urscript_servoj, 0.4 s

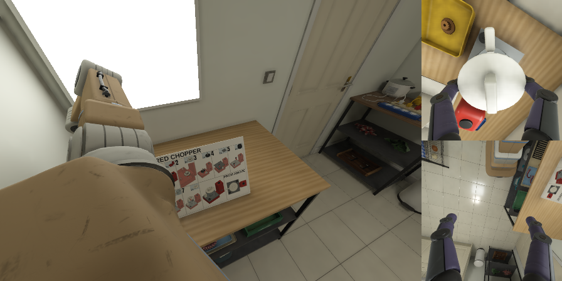R joints 151 -10 -146 64 -66 81 58, 409 -137 559, 0 0 -100, 0 100 0, 126, tips 0 -74 146, 0 74 147. L joints -30 99 -97 75 40 19 32, -68 704 135, 0 0 -100, -30 95 0, 93, tips 0 55 146, 0 -54 147. Torso joints 682. Base. Head 57 40. Camera 59 76 721, 41 64 -65, 84 -54 0
servoj([2.6279, -0.1757, -2.5561, 1.1133, -1.1509, 1.4121, 1.0175]) # right
rq_move(0) # right
set_thumb([0.000, -0.074, 0.146]) # right
set_index([0.000, 0.074, 0.147]) # right
servoj([-0.5262, 1.7324, -1.6912, 1.3168, 0.6958, 0.3349, 0.5544]) # left
rq_move(67) # left
set_thumb([0.000, 0.055, 0.146]) # left
set_index([0.000, -0.054, 0.147]) # left
set_torso([0.682])
set_base([0.000, 0.000, 0.0000])
set_head([1.0009, 0.7011])

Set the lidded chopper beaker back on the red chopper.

servoj([-0.5201, 1.7079, -1.6732, 1.2958, 0.6698, 0.3345, 0.5482]) # left
rq_move(96) # left
set_thumb([0.000, 0.025, 0.144]) # left
set_index([0.000, -0.008, 0.139]) # left
